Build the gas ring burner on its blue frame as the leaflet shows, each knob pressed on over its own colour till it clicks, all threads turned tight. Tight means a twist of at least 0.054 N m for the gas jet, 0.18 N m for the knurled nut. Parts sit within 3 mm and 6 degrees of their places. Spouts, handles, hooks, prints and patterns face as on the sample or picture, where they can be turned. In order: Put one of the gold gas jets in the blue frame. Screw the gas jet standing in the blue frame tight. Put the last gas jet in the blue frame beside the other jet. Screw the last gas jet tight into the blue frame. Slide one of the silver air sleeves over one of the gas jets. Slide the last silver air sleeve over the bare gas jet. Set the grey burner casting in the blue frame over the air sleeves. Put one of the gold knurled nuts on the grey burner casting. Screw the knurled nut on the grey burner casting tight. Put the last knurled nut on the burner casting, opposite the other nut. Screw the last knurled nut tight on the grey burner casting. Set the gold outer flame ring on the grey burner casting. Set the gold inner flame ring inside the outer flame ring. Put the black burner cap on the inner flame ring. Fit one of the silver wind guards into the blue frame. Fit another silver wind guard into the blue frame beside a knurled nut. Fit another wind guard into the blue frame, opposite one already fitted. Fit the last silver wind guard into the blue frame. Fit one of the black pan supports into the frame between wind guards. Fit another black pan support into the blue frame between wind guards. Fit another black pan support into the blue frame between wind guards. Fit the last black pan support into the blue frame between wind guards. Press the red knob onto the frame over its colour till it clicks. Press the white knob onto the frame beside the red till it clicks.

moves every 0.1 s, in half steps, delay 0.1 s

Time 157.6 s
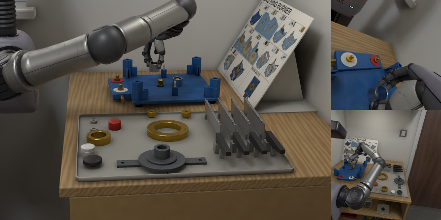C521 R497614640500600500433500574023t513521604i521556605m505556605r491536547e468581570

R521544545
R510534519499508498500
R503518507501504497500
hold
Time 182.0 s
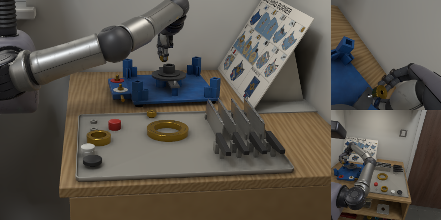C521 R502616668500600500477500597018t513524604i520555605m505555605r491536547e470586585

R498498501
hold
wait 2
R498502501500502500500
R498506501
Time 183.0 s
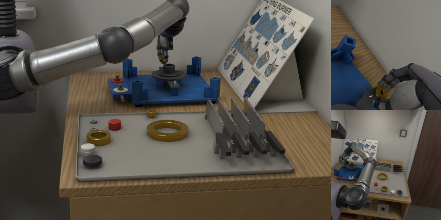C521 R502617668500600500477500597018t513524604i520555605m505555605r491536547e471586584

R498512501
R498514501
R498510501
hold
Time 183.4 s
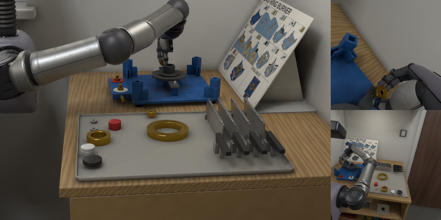C521 R502619668500600500477500597018t513524604i520555605m505555605r491536547e471587584

hold
R497500499498534501500e498490475
R497500499497570499500t501514496i498491497
R496500500499606498500
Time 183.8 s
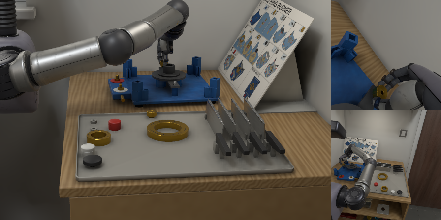C521 R502620668500600500480500598018t512524604i520555605m505555605r491536547e471587583

R496500500499622498500e461406469
R496500502502632499500
R496500502502634499500
R498498501502638499500e423396570
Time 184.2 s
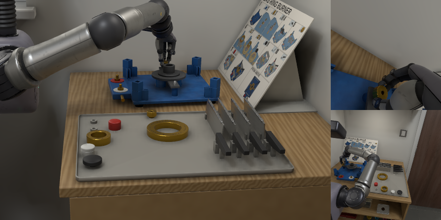C521 R501620668500600498544502590018t511524604i520555605m505555605r491536547e465573578

R498498501502640499500
R498498501499644498500t504513496i499492498e428448613
R499498498499644498500
R498498501498636496500
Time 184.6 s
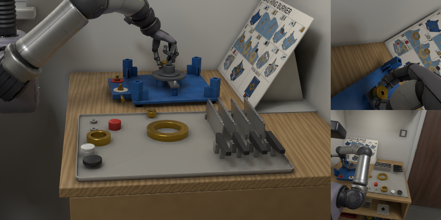C521 R501620668498600500598502522018t512524604i520555605m505556605r491536547e451558597

R498498501498620496500e477530603
R496498502499584498500
R496498500500546500500
R496498500500518500500
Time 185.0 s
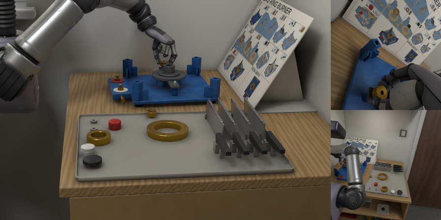C521 R502620668499600500593501462018t512524604i520555605m505555605r491536547e448561609

hold
hold
hold
R497498499500496500500t501508498i499495498m500496498
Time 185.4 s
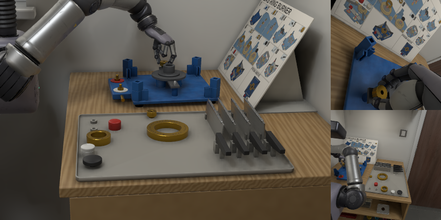C521 R502620668499600500589501455018t513524604i520555605m505555605r491536547e448562611

R497498499500488500500t500501500i500499500m500499500e507496486
R499498498500462500500t500499500i500501500m500501500
R499498498500434500500t500498500i500502500m500502500
R499498498500406500500t500497500i500503500m500504500e524480414
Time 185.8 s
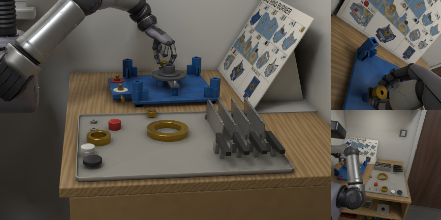C521 R502620668499600500596501471022t513522604i520557605m505557605r491536547e449560606

R499498498500388500500t500494500i500507500m500507500r500499501
R499500498500378500500t500486500i500514500m500514500r500499504
R497500499502374499500m500511500r500499504e553532390
R498498501502372499500r500499505
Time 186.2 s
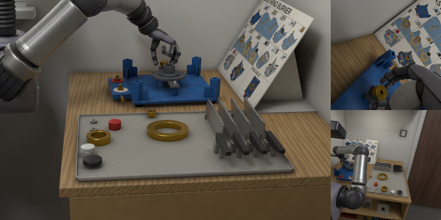C521 R502620668499600499596501528042t513513605i520567606m505567605r491535549e453559594

R500498500502372499500r500499505
R502498499500372500500e566598440
R502500499500374500500
R503500501502384499500r500500501
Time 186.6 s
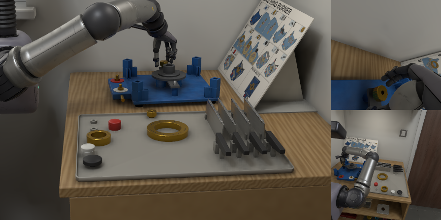C521 R501620668499600499544502590051t513507604i520572605m505571605r491534555e466575578

R502500504502398499500
R497498523502430499500
R494498542
R488498542499486498500
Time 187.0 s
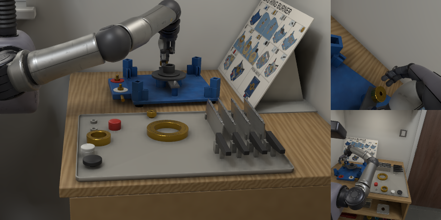C521 R502620671499600500499500600052t513507604i520572605m505571605r491534555e470584583

R483498531e499504524
R481498521
R483498522t501506501
R489498526t501508501
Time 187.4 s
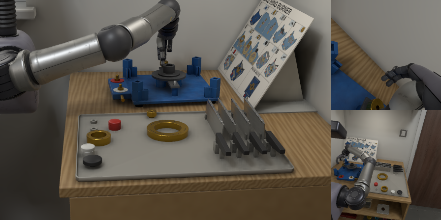C521 R500620674500600499497501600059t513500604i520572605m505571605r491534555e470585586

R497498529t500511501
R506500525t499514500
R518500521t496515500
R526502511t492513499
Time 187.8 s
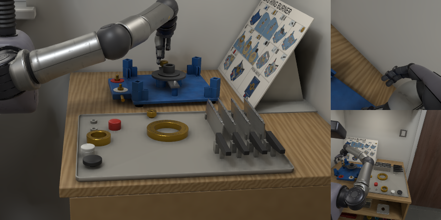C521 R499619678500600499498501600054t520504605i520572605m505571605r491534555e470585589

R530502498t490509499
R527502486t489504499
R519502479t491498500
R507500475t493494501
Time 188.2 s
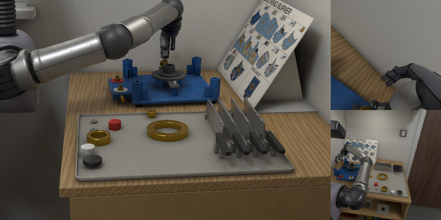C521 R504619678500600499498501600039t511519603i520572605m505571605r491534555e470586592

R495500474t496490501
R486500478t499488501
R481500482t503486501
R476500490t507486501
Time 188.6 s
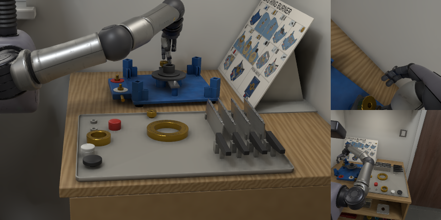C521 R503620675500600499497501600047t502512603i520572605m505571605r491534555e470585588

R473500498t511489501
R474500511t513494501
R479500518t513500501
R489500524t510505501
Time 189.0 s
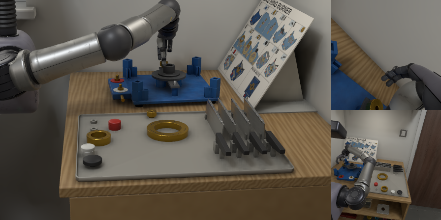C521 R500620675500600499497501600061t512497604i520572605m505571605r491534555e470584586

R498500525t506508500
R509500522t501509500
R518500516t498509500
R523500508t495508500
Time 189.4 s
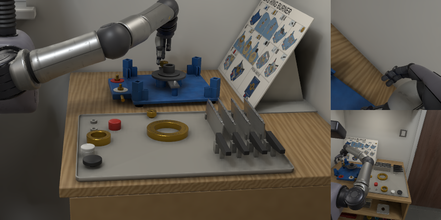C521 R500620678500600499498501600055t523503604i520572605m505571605r491534555e469585591

R526500500t494507500
R526500489t489505501
R522502480t487501501
R512502473t485496501e505508476
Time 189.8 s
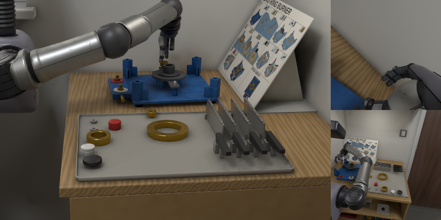C521 R503619679500600499498501600041t521518604i520572605m505571605r491534555e469585592

R500502470t486490500
R490504472t489484500
R485504476500500500500t493479500
Rt500477501
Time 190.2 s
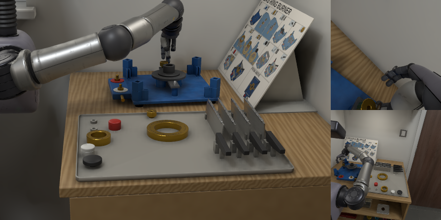C521 R503620675500600499498501600042t501516603i520572605m505571605r491534555e470586588

Rt507480500
Rt511488500
Rt509496500
Rt505506501
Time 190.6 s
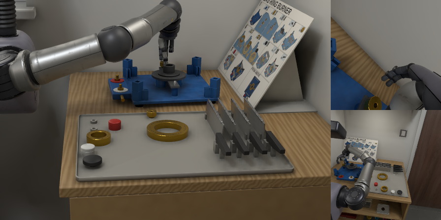C521 R502620674500600500498500600062t510497603i520572605m505571605r491534555e470586586

R497498499t502510501
R497498499t501509501
Rt501508501
R493498505t501509501
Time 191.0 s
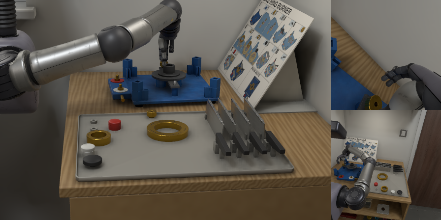C521 R502620673500600500498500600057t512502604i520572605m505571605r491534555e470585586

R488498507t501509500
R481500512t501510500
R480500519t502511500
R484500524t503513500
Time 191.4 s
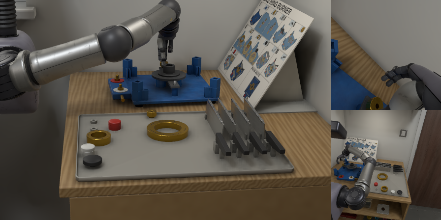C521 R500620674500600500498500600058t512501604i520572605m505571605r491534555e470585586

R493498529t502514500
R504500529t500515500
R515500524t497514500
R523500514t494510500
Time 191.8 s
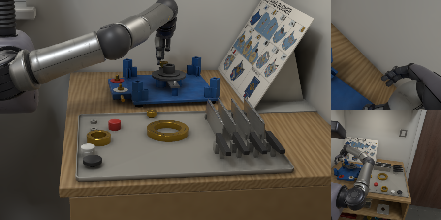C521 R499620678500600499498500600047t519512604i520572605m505571605r491534555e470585590

R528500503t493505500
R524500494t493500500
R517500484t495495500
R508500479t496492500
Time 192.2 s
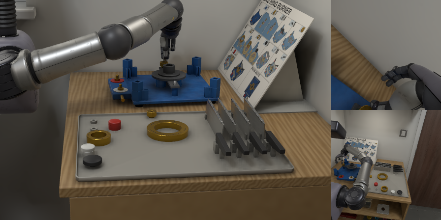C521 R503620678500600500498500600039t512519604i520572605m505571605r491534555e470586592

R500500474t497489500
R490500476t499486500
R482500479t503484501
R475500487t506485501
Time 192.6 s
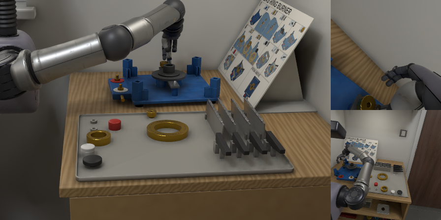C521 R504620675500600500498500600047t504511603i520572605m505571605r491534555e470585588

R471498497t509489500
R471498508t510494500
R478498516t509500500e501502506
R488498523t506503500
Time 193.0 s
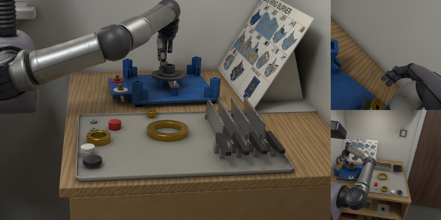C521 R500620674500600500498500600060t514499604i520572605m505571605r491534555e470585586

R495498524t503505501
R504500524t500506501
R512500523t497508501
R521500519t495510500
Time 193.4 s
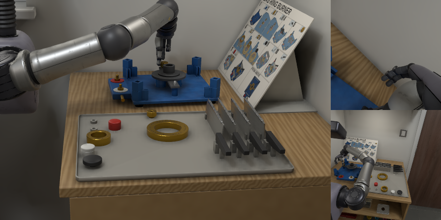C521 R499620678500600500498500600059t521500604i520572605m505571605r491534555e470585590

R531500511t493510500
R535502496t491508500
R533502481
R522502469t487499500
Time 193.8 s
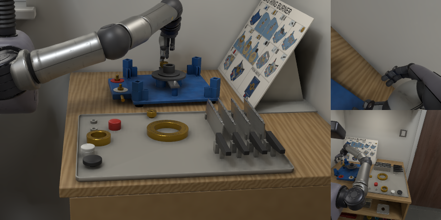C521 R503620680500600500498500600045t521514604i520572605m505571605r491534555e469586593

R507502460t487494500
R496502465t490490500
R492500477t496489500
Rt500492500
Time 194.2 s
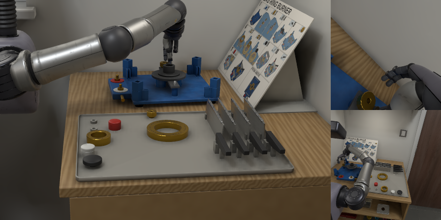C521 R505620674500600500498500600050t506509604i520572605m505571605r491534555e470586588

Rt505497501
Rt506500501
hold
R497500497t503500500i499496500m500496500
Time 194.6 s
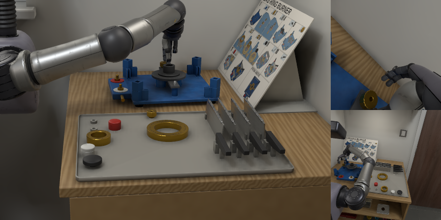C521 R505620673500600500498500600053t511506604i520572605m505571605r491534555e470586587

R490500482i499490500m500495500
R485500469i500495500m500495500
R483498466i500495500m500495500
R485498474i500497500m500495500
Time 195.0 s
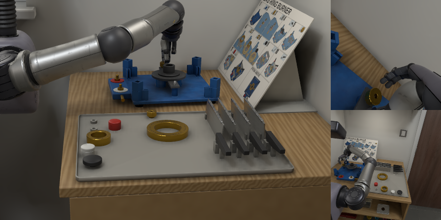C521 R503620670500600500498500600047t512506604i520565606m505566605r491534555e470586584

Rt500505500m500499500
Rt501515499i500493499m500496499r500500498
Rt500506500i500499500m500499500r500500501
Rt500505500i500501500r500500501
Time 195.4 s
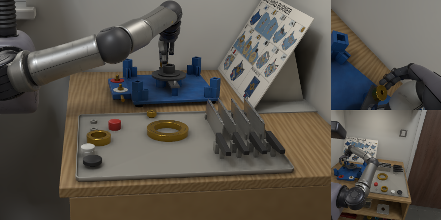C521 R502620668500600500498500600033t513514604i520559605m505562605r491534554e470585580

Rt500506500i500499500m500497500r500500501
Rt501516497i499493498m500493498r500500498
R498500501500498500500t500506500i500495500m500496500r501500500
R498500501500496500500t499502501i500499501m500497501r500500501
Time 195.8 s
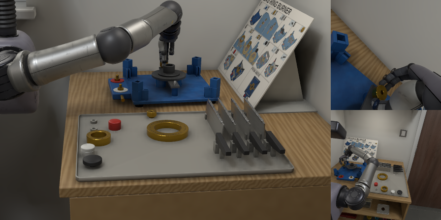C521 R502620668500600500498500600021t513523603i519557605m505557604r492534554e470585580

R498498501500494500500t499498500i500502500m500502501r500500501
R498500501500492500500t500505498i500498499m500499499r500500499e504512505
R498500501500492500500t501512496i500495498m500496498r500500497
R499500503500492500500t501515496i499492498m500493498
